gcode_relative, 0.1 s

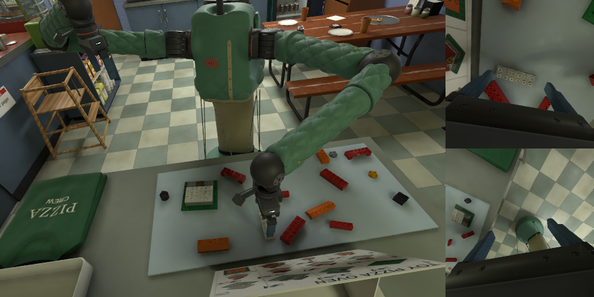R 577 -324 385, 0 0 -100, -52 -85 0, 110. L 869 272 59, 0 0 -100, -93 -36 0, 110. Base. Camera 1290 279 715, -72 -20 -66, -20 98 -8

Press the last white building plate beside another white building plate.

T2 G91 G1 X0.8 Y2.7 Z-1.6 A0.0 B-0.2 C-1.1 S109.7
